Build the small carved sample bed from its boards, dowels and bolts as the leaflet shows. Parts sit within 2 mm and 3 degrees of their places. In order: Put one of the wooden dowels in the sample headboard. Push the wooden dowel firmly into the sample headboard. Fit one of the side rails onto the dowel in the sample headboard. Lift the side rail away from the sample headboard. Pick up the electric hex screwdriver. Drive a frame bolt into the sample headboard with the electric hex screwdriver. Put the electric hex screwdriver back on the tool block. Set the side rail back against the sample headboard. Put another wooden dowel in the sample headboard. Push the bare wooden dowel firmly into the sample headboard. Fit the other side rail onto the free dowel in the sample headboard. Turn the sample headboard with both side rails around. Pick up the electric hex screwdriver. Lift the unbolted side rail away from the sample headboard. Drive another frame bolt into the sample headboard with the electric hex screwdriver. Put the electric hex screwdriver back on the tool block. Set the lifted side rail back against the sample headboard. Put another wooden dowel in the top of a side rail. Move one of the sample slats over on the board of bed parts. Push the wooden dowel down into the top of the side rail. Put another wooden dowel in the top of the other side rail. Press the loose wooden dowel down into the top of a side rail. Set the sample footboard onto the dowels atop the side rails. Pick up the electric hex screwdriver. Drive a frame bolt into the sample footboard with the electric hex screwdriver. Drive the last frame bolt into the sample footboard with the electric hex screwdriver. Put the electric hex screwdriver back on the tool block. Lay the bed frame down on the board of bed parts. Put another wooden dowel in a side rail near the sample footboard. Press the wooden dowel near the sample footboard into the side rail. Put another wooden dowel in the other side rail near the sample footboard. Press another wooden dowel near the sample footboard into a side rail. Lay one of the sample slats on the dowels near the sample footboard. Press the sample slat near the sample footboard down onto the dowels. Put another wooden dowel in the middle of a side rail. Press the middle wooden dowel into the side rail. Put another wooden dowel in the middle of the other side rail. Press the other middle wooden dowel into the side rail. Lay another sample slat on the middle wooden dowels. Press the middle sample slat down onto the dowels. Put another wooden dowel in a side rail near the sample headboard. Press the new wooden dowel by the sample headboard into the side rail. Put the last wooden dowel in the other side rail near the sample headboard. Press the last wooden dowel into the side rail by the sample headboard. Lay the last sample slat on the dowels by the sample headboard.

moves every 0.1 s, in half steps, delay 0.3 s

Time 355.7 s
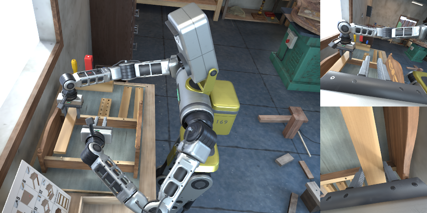C542 R417754502500600500400500500050e481701535 L455709453500536593600500500021e511710361

L429558485434500501500
L429556485434500501500
L429556485434500501500
L431554484436500500500
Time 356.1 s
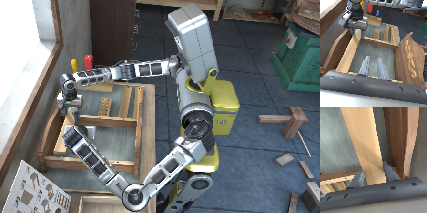C542 R417754502500600500400500500050e481701535 L441721451500572569600500500021e495700372

L435548483440500499500
L442542485447500501500
L457530491460502501500
L473520496473502501500
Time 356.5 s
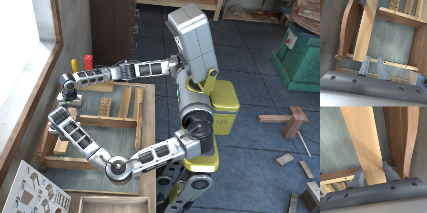C542 R417754502500600500400500500050e481701535 L424734446501598522600499500021e482689393

L488512497
hold
hold
L501500502500500500500
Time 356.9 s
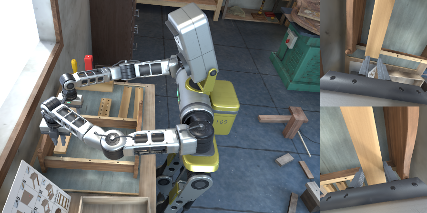C542 R417754502500600500400500500050e481701535 L417739444501600500600499499021e479686408

hold
R500500500 L500502503
R502510499 L500516503
R500520497 L498534501
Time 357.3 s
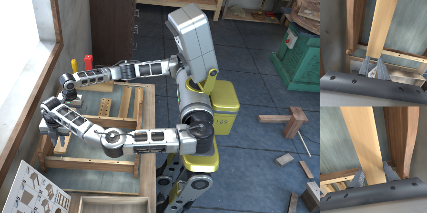C542 R417754502500600500400500500050e481701535 L417739444500600500600500499021e479686408

R499530498 L497550500
R499534498 L497560500
R502528499 L498554501
R500518500500500500500 L500542500
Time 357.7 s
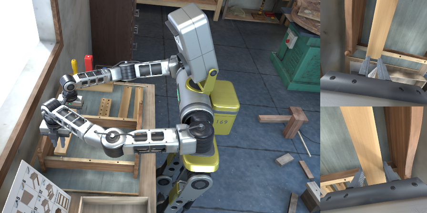C542 R417757501500600500400500500050e482702534 L417744444500600500600500500021e479689409

R500512500 L500530500
R502510499 L500522500
R502508499 L500514500
L500508500
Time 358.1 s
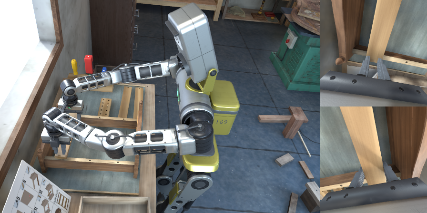C542 R417762501500600501400500500050e482704532 L417755444500600500600500499021e480694412

L500508500
R502506499
hold
hold
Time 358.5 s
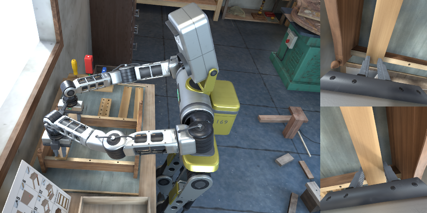C542 R417763501500600501400500500050e482704532 L416757444500600500600500499021e480694412

R500500500
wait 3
R500500500500500500514
hold
hold
R498502501
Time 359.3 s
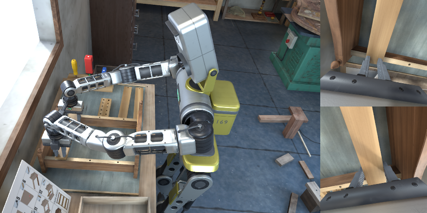C542 R417763501499600501400499500064e482704532 L416757444500600500600500499022e480694412

R498496501
R499482506
R499468518
R499460537499500498500
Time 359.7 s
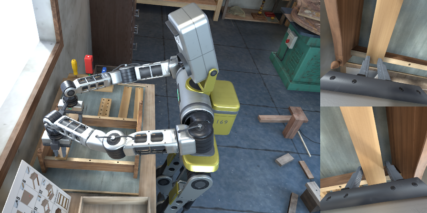C542 R417762501499600501400499500064e482704532 L416757444500600500600500499022e480694412

R498460548
R498472548
R499488537
R498496520
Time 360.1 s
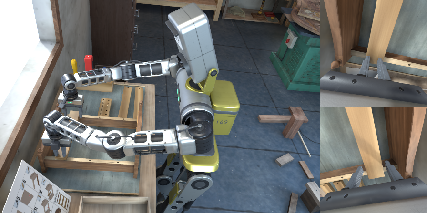C542 R417754509500600500400500500064e482701539 L416757444500600500600500499022e480694412

R499500506
hold
hold
hold
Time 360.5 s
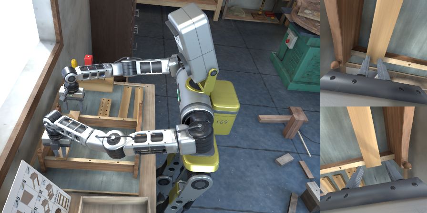C542 R417753514500600500400500500064e483701542 L416757444500600500600500499021e480694412

R499502498500500500460
R499500498500500500460
R500500500500500500464
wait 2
R500508500 L500508500
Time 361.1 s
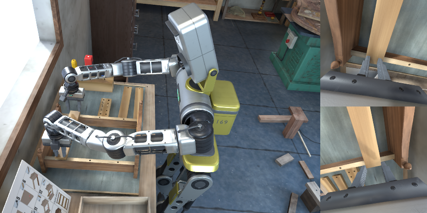C542 R417753514500600500400500500022e483701542 L416757444500600500600500499021e480694412

R500518500 L500512500
R497528500 L500518500
R497534500 L500524500
R500532500 L502528499
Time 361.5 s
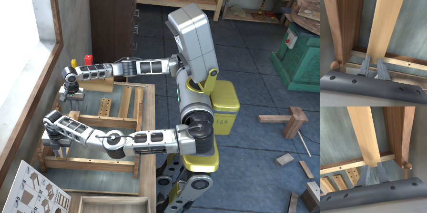C542 R417754514500600500400500500022e483702542 L416757444500600500600500499022e480694413

R500532500 L502534499
R498534501 L500536500
R498536501 L500534500
L500536500
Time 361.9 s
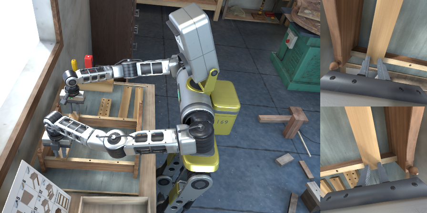C542 R417758514499600500400499500022e483703541 L416758444499600500600501499021e481695414

hold
hold
R500526500499500498494 L500524500
R498514501 L500512500
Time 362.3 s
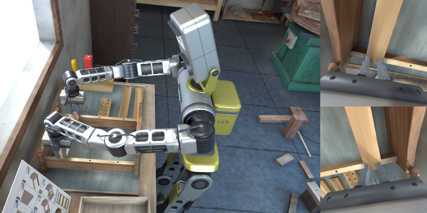C542 R417758514500600500400500500023e483703540 L416758444500600500600500499021e481695415

R498490501 L502488499
R503466503499498498500 L503462497500502500500
R513454513497488500500 L512438490501514502500
R526466526493474498500 L529436479501528502500
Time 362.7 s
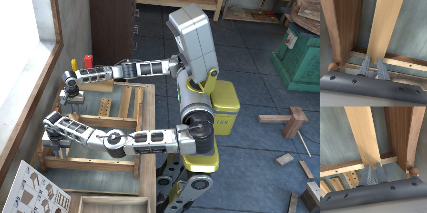C542 R417758514501600500400501500017e483703541 L416758444501600500600499499021e481695413

R543498545491454495500 L546442461500550500500
R559522561487438493500 L563448447499572498500e521482396
R572540573482428491500 L578452437499584498500e534482388
R575546578482424491500 L585454434500592500500e543484391
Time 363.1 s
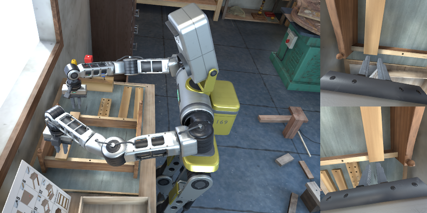C542 R422752519503600496402502479017e486703551 L422745439499600500597501477021e482692398

R572546573485426491500 L586456431502594499500e550482399
R564540564485434491500 L586456431499594498500
R549530548489450493500e529500533 L580458436499588498500
R531520532493468495500e516494520 L570462444500578497500
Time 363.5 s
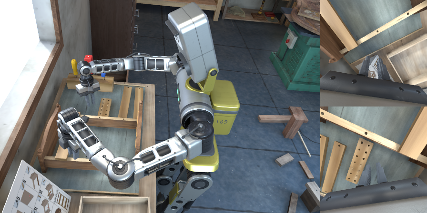C542 R438761536514598489428502430017e498707567 L440734425499600500561501421021e491688374

R515512516497484497500 L553474457500560497500
L534484472499538498500
L517492486499518498500
hold
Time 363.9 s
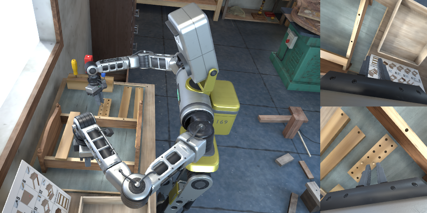C542 R446766544521597488450500413017e503707573 L457726412499600500505500400021e502684359

hold
hold
R498514501 L500500500500500500500
R498528501
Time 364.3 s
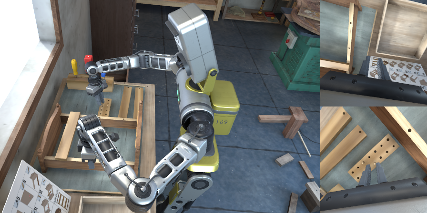C542 R446766544521597488450500413017e503707573 L458725411500600500500500400021e504684357

R500540500
R500542500
R499534498498500501500
R500522500
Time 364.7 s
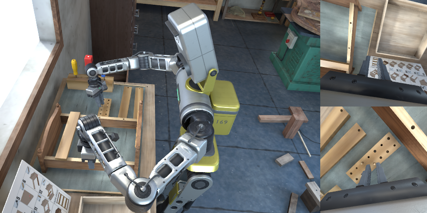C542 R446771544521597488450500414017e502709571 L458725411500600500500500400021e504684357

hold
R500502500
hold
hold
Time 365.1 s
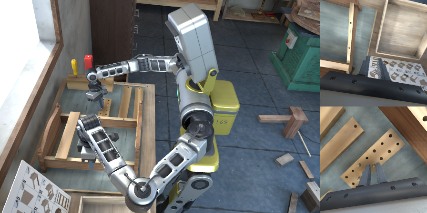C542 R446776544521597487450499414017e503711570 L458725411500600500500500400021e504684357

R500500500500500500483
hold
hold
hold
hold
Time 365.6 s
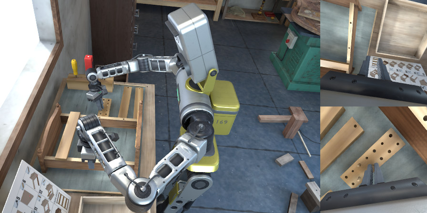C542 R446776544521597487450499414006e503711570 L458725411500600500500500400021e504684357

hold
R500488500
R502474499
R501456492501502502500
R501442479501504502500
R501434456502506499500
R501432435500510497500
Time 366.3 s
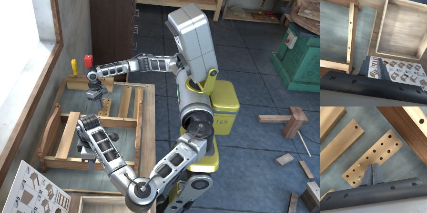C542 R446771543520597488449500414006e503709572 L458725411500600500500500400021e504684357

R502436413500514500500
R504440402500514500500
R501448396499514498500
R500458392499516498500
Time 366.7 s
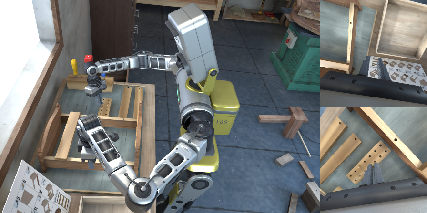C542 R446758532520597487444500417006e500707570 L458725411500600500500500400021e504684357

R501476389500518500500
R502492388500518500500
R503504385500518500500
R500512382498518501500e472506427
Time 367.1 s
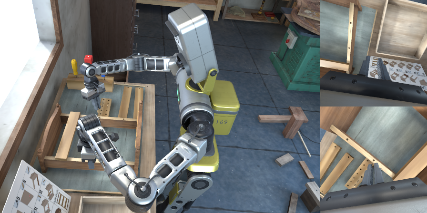C542 R446747508518597485435500424006e492707558 L458725411500600500500500400021e504684357

R502514381498518501500
R502512381498518501500
R500508382500518500500
R500506385500518500500
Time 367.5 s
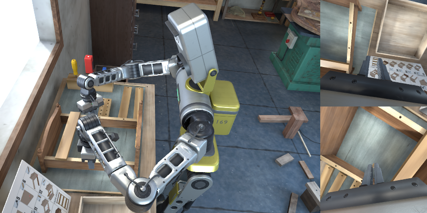C542 R447748482516597482425500434006e486709542 L458725411500600500500500400021e504684357

R502510393498516501500
R501514409498514501500
R500520436498510501500
R500524462
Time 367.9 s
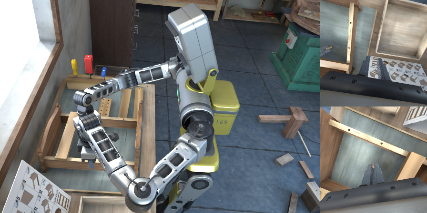C542 R447750456514597480416501445006e483708521 L458725411500600500500500400021e504684357

R500522484500502500500
R499516496
R500510500
hold
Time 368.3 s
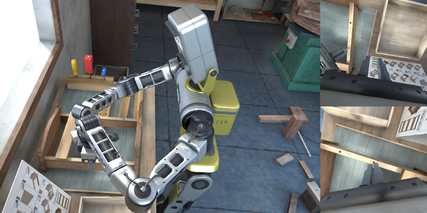C542 R448755444512597479413500450006e484708512 L458725411500600500500500400021e504684357

hold
hold
R503498503
R504496505
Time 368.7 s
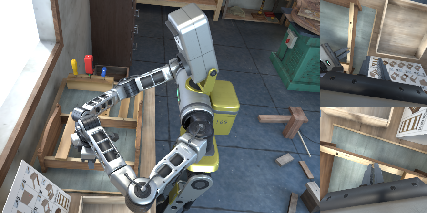C542 R447757444512597479413500451006e485709512 L458725411500600500500500400021e504684357

R503498503
R501502502
R500506500
R500508500
R500508500
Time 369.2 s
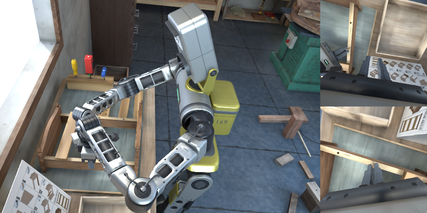C542 R448756444512597479413500451006e485709513 L458725411500600500500500400021e504684357

R500506500
hold
R502504499
hold
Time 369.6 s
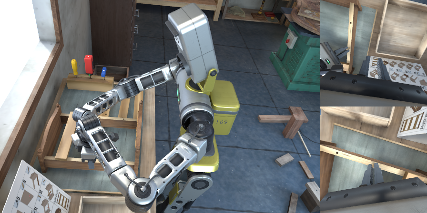C542 R448758444512597479413500451006e485710513 L458725411500600500500500400021e504684357

hold
hold
hold
R501502502500500500514
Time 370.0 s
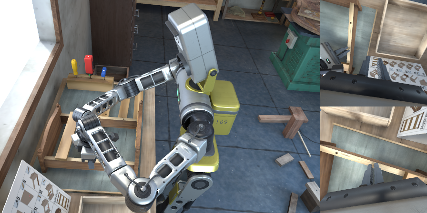C542 R448758444512597479413500451006e485710513 L458725411500600500500500400021e504684357

hold
R500500500
hold
hold
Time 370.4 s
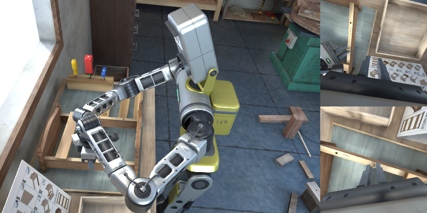C542 R448758444512597479413500451020e485710513 L458725411500600500500500400021e504684357

R498496501503500500500
R498490501505500503500
R498486501507500505500
R500484503508500504500
R500486503508500504500
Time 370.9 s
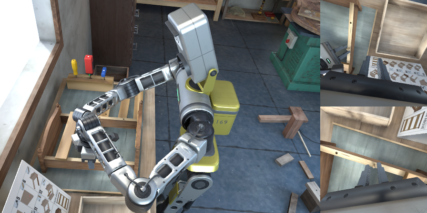C542 R448758444511597480413500451020e485709513 L458725411500600500500500400021e504684357

R501490502507500505500
R507496502509500505500
R509500505512500506500
R512508506515500509500
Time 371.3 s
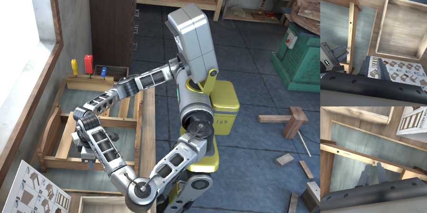C542 R448754445507599486413500451020e484707512 L458725411500600500500500400021e504684357

R515516506515500509500
R511524504512500506500
R505530503507500502500
R503542503503500500500
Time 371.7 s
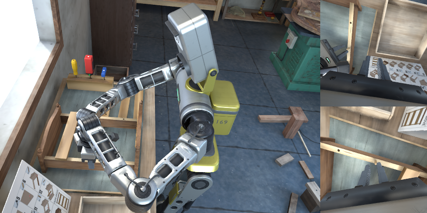C542 R450755446502600496413500451020e484707511 L458725411500600500500500400021e504684357

R503548503
R501550504 L497502500
R502550506
hold
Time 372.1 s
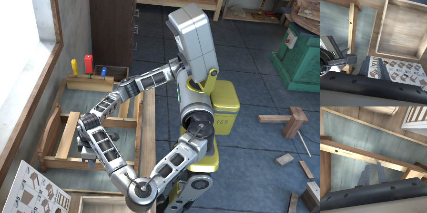C542 R451759445498600499413498450020e485709510 L458724412499600500500500400021e504684357

R503542507
R503528507
R502514506
R501500507
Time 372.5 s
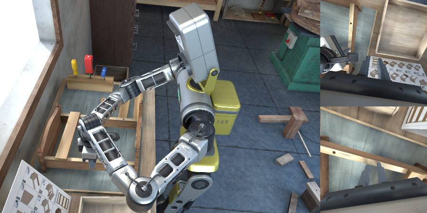C542 R451760445497600498413497450020e485709510 L458725412499600500500500400021e504684357

R503486507
R501484504
hold
hold
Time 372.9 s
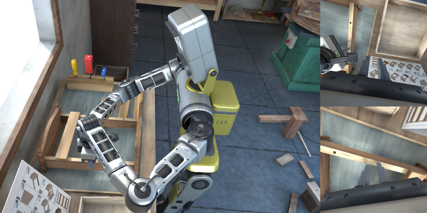C542 R451759446499600500413499450020e485709510 L458725411500600500500500400021e504684357

hold
R501490504500500500497
R502482512500496500500
R501478533499490498500e490490539
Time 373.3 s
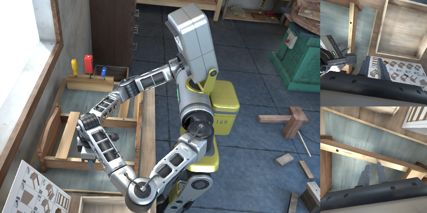C542 R451758446500600500413500451020e485708510 L458725411500600500500500400021e504684358

R501480558497484497500
R502490588498476494500
R504502610497468493500
R502506621495466491500
